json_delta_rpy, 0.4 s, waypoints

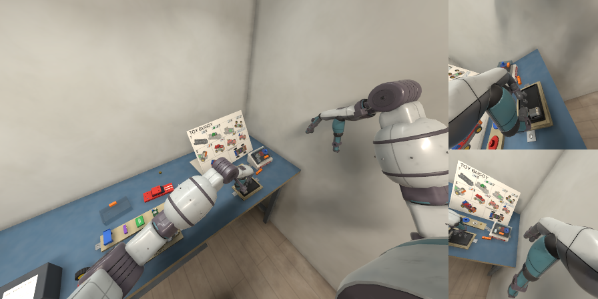R 522 -602 333, 0 0 -100, 100 0 0, 119, tips 21 -14 152, 30 130 154, 6 130 155. L 598 -293 54, 7 -8 -99, -47 88 -10, 13, tips 24 -35 133, 26 -81 135, 9 -54 93. Base. Camera 163 -28 708, 73 -25 -64, -33 -94 0

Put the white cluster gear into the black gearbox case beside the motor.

{"right": {"position": {"x": 0.0, "y": -0.3, "z": -0.4}}, "left": {"position": {"x": 44.0, "y": -14.7, "z": 7.6}, "rotation": {"roll": 0.3, "pitch": 0.8, "yaw": 29.0}, "thumb": {"thumb_x": 0.0, "thumb_y": 0.3, "thumb_z": 0.1}, "index": {"index_x": -0.2, "index_y": 0.2, "index_z": 0.2}, "middle": {"middle_x": 0.0, "middle_y": 0.0, "middle_z": -0.4}}, "base": {"forward": 0.0, "left": 0.1, "turn_left": 0.0}}
